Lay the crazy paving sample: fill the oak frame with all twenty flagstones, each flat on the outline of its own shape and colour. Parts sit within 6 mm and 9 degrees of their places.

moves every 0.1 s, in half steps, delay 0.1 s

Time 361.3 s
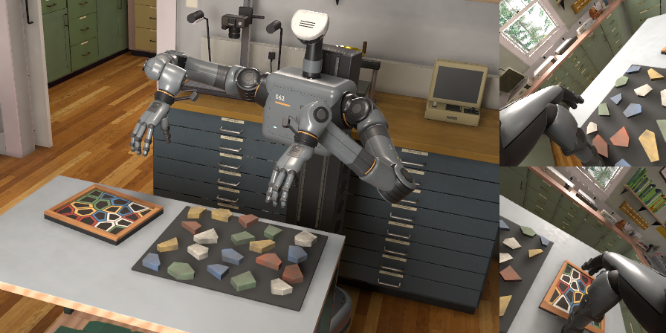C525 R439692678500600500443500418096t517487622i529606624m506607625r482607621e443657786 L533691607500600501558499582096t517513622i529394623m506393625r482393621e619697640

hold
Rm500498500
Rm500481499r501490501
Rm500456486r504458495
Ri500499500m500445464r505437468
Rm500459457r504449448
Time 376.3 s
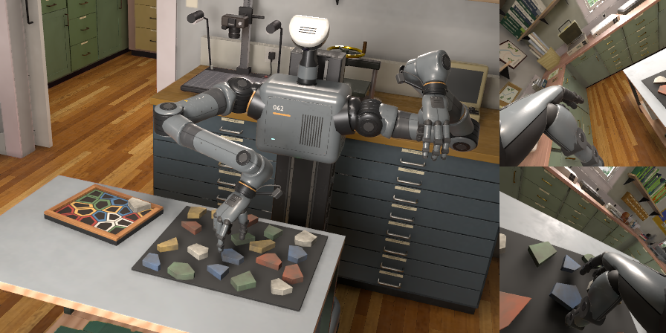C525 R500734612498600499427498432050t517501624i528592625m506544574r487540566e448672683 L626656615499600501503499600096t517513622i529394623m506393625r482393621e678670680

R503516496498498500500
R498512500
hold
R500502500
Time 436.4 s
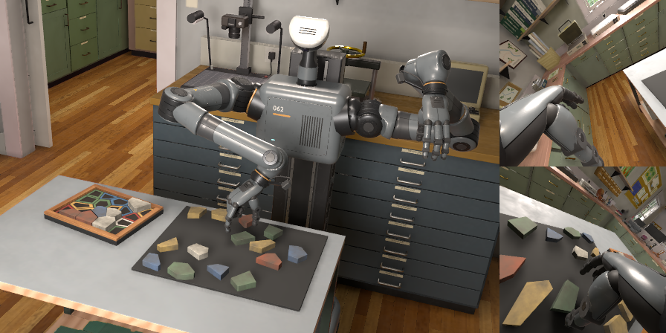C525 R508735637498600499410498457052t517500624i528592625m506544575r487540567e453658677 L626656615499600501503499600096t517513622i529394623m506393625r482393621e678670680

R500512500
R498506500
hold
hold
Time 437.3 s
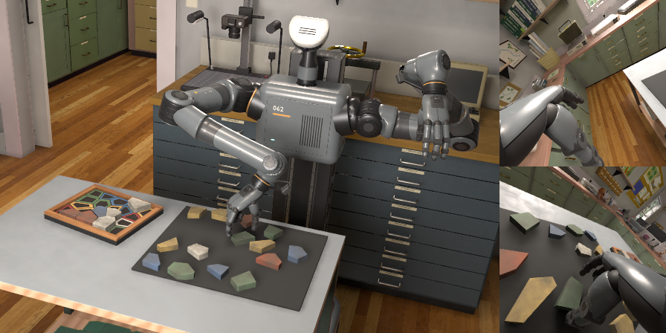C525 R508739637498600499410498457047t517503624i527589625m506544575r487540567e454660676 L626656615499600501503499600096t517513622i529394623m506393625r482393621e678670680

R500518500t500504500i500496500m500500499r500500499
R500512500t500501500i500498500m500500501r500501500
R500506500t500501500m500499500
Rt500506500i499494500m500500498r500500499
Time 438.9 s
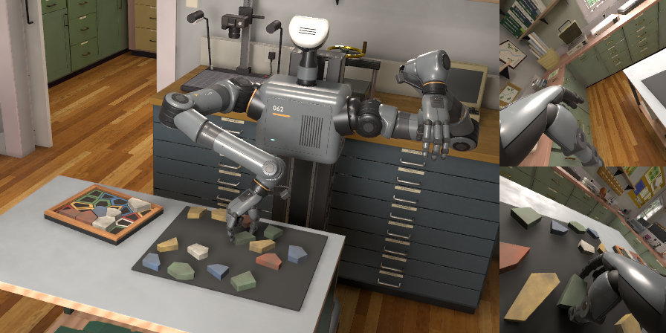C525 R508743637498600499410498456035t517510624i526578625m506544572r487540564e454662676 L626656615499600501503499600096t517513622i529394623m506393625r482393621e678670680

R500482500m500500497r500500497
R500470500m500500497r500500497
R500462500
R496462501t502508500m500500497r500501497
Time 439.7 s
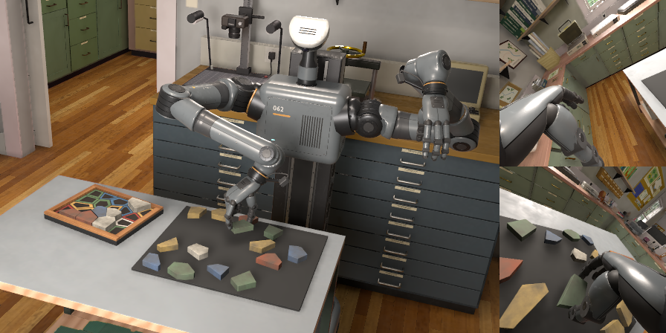C525 R506733637498600499411498455034t516510624i526578625m506544566r487541558e450656680 L626656615499600501503499600096t517513622i529394623m506393625r482393621e678670680

R402498504498482502500
R389498506498478502500
R385498505498478502500
R385500505498478502500
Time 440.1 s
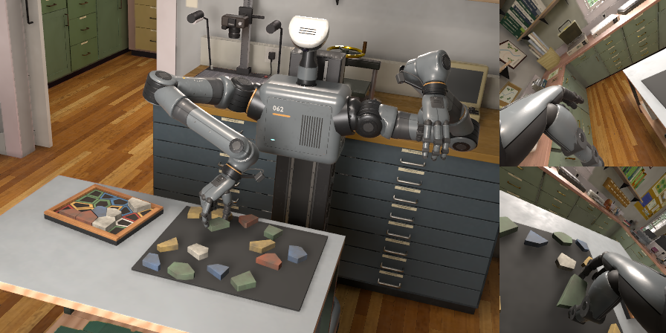C525 R484732637497600497418496443035t516510624i526578625m506545564r486542557e438651699 L626656615499600501503499600096t517513622i529394623m506393625r482393621e678670680

R384498503498478502500
R384498503496478501500
R383498505496478501500e494486599
R383500505498478502500
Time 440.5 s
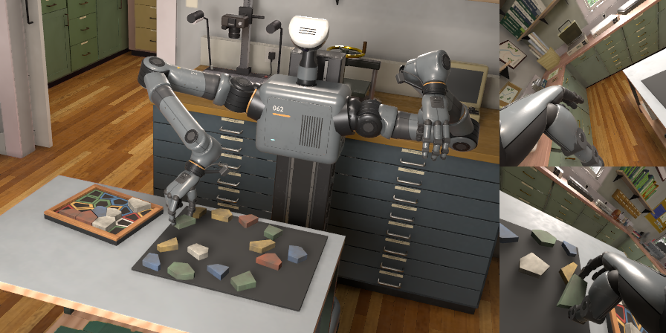C525 R459732638497600495429495430035t516510624i526578625m506545564r486542557e431648725 L626656615499600501503499600096t517513622i529394623m506393625r482393621e678670680

R384500503498478502500
R389500504496478501500
R391498504496480501500
R406500503496482501500
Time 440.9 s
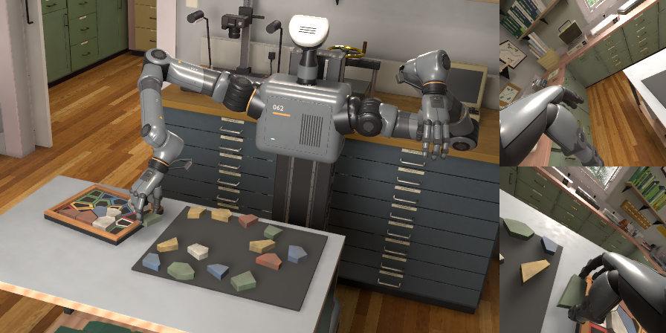C525 R437732639497600493440493421035t516510624i526578625m506545564r486542557e432646741 L626656615499600501503499600096t517513622i529394623m506393625r482393621e678670680

R422502502498486500500
R447504502498490500500
R465506502498494502500
R484508501
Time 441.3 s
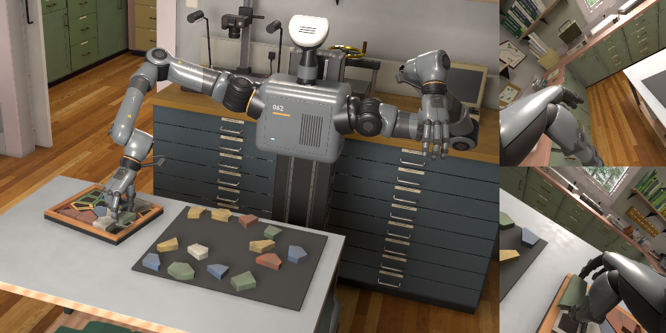C525 R417733640499600491450491414035t516510624i526578625m506545564r486542557e433647745 L626656615499600501503499600096t517513622i529394623m506393625r482393621e678670680

R496508501500498500500
R500506500
hold
hold
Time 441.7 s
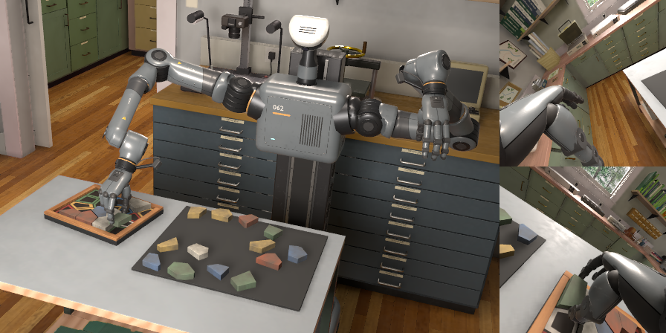C525 R415735640498600490452491413035t516510624i526578625m506545564r486542557e432647744 L626656615499600501503499600096t517513622i529394623m506393625r482393621e678670680

hold
hold
R499500496502502502500
R497500493503502505500
R497500495503502505500
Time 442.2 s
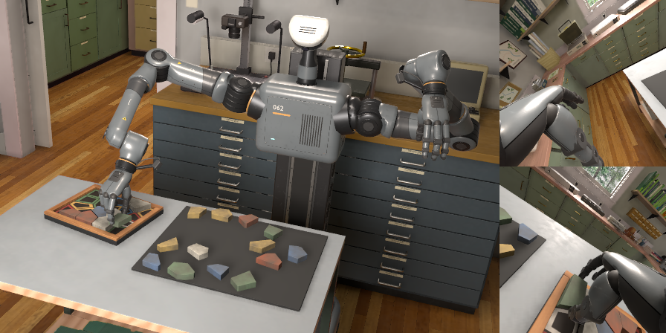C525 R415735640498600490452491413035t516510624i526578625m506545564r486542557e432647743 L626656615499600501503499600096t517513622i529394623m506393625r482393621e678670680

R498502500
R500504502
R500508502
R500510500
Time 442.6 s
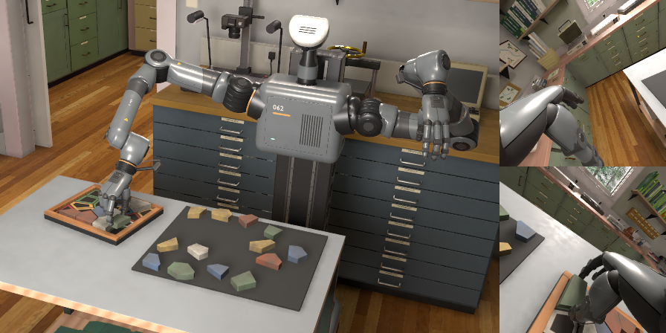C525 R414735639495600492451491413035t516510624i526578625m506545564r486542557e432648742 L626656615499600501503499600096t517513622i529394623m506393625r482393621e678670680

R498508500
R498508502
R497508504
R498508502
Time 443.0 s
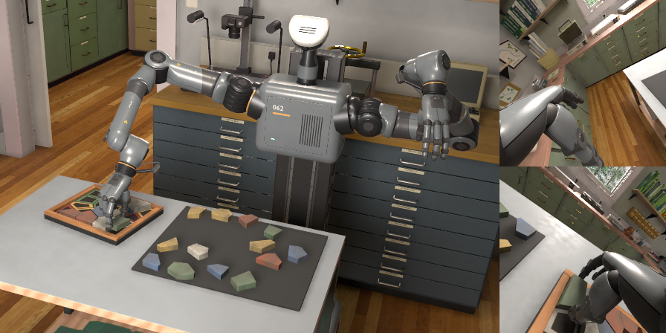C525 R414737639495600492451491413035t516510624i526578625m506545564r486542557e432648741 L626656615499600501503499600096t517513622i529394623m506393625r482393621e678670680

R496510497
R497510495
R497508493
R499506494
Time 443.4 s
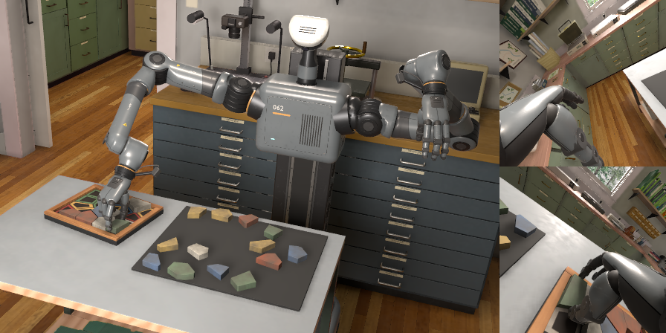C525 R413740639496600492451491413035t517510624i526578625m506545564r486542557e431649740 L626656615499600501503499600096t517513622i529394623m506393625r482393621e678670680

hold
hold
hold
Rt502506500i500494500
Rt501502500i500498500
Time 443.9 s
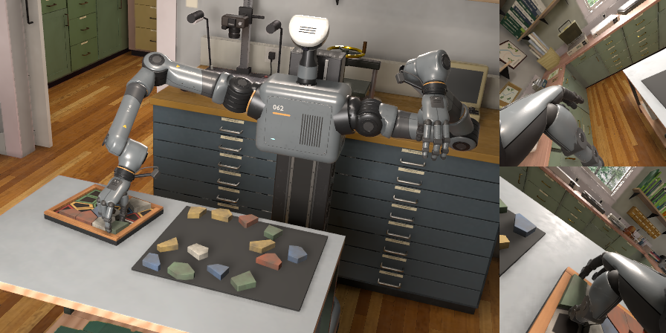C525 R413741638496600492451491413035t516510624i526578625m506545564r486542557e431649739 L626656615499600501503499600096t517513622i529394623m506393625r482393621e678670680

Rt500499500i500501500
R500498500t500499500i500501500
R500494500t500498500i500502500
R500486500t500497500i500502500
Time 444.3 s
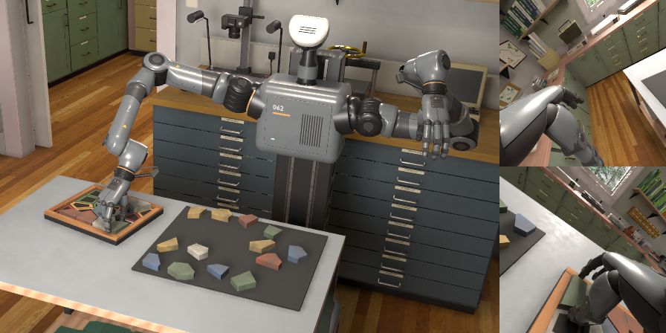C525 R413741638496600492451491413037t516509624i527580625m506545564r486542557e431649739 L626656615499600501503499600096t517513622i529394623m506393625r482393621e678670680

R500478500t500494500i501507500m500500502r500499501
R502474500i501508500m500499505r500499505
R506474499t501498500m500500506r500498506
R515476497m500500506r500499506
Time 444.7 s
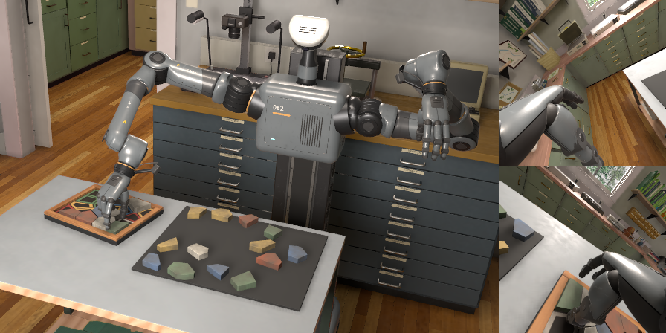C525 R413736638495600492451491413045t516504624i527586625m506544566r487542559e432648741 L626656615499600501503499600096t517513622i529394623m506393625r482393621e678670680

R539482489500498500500m500500506r500499505
R564490484502496500500
R590498476502496498500r500500502e499494473
R609500472502496498500m500500501
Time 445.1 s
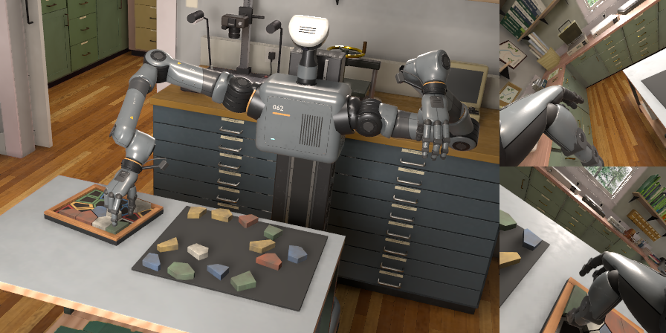C525 R421732636495600493452491413046t517504624i527588625m506544573r487540566e432647741 L626656615499600501503499600096t517513622i529394623m506393625r482393621e678670680

R620498469502496498500m500500501
R626500469502496498500
R624500468502494498500
R626500469502494500500
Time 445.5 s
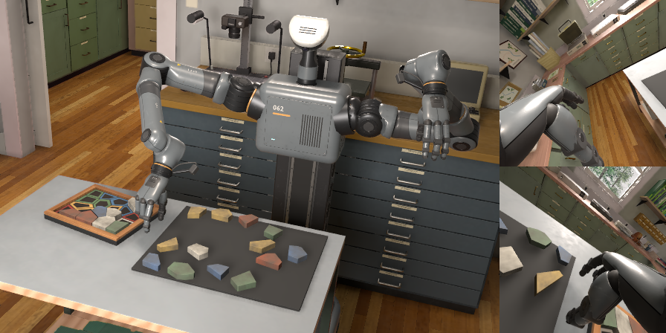C525 R446732629497600494454493411046t517504624i527588625m506544575r487540566e431647730 L626656615499600501503499600096t517513622i529394623m506393625r482393621e678670680

R626500469502494500500e513506411
R624500468502494498500e522504404
R626500467502494498500e529506402
R626500469502496498500e537512401
